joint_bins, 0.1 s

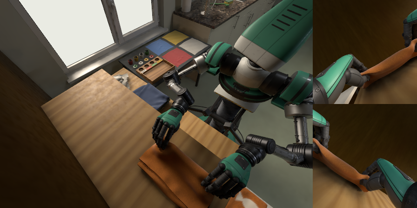R joints 77 31 -47 99 10 -51 51, 696 -76 449, 80 18 -57, 56 9 82, 2, tips 16 35 125, 21 51 126, 4 53 127, -12 44 120, -28 48 109. L joints 74 33 -42 99 14 -49 46, 699 102 454, 81 -19 -56, -55 10 -83, 2, tips 15 -35 125, 21 -52 126, 4 -53 126, -12 -44 120, -28 -49 109. Torso joints 225. Base. Camera 821 46 949, -39 -43 -81, -68 73 -6

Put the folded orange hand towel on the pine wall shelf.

127 130 129 134 130 123 129 0 128 128 128 128 128 128 128 128 128 128 128 128 128 128 128 129 131 126 133 131 124 132 0 128 128 128 128 128 128 128 128 128 128 128 128 128 128 128 127 128 128 128
